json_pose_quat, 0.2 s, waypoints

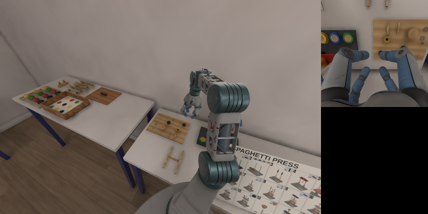R 478 -299 204, 0 0 -100, 100 -8 0, 42, tips 0 -31 158, 30 0 157, 0 30 157, -30 0 157. Base. Camera 17 128 760, 70 -32 -64, -41 -91 0
{"arm": {"position": [0.478, -0.299, 0.204], "rotation": [0.000, 0.735, 0.678, -0.002], "gripper": 0.042, "thumb": [0.000, -0.031, 0.158], "index": [0.030, 0.000, 0.157], "middle": [0.000, 0.030, 0.157], "ring": [-0.030, 0.000, 0.157]}, "base": [0.000, 0.000, 0.000]}

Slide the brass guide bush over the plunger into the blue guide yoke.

{"arm": {"position": [0.503, -0.250, 0.127], "rotation": [0.001, 0.732, 0.682, -0.001], "gripper": 0.044, "thumb": [0.000, -0.032, 0.158], "index": [0.031, 0.000, 0.157], "middle": [0.000, 0.031, 0.157], "ring": [-0.031, 0.000, 0.157]}}
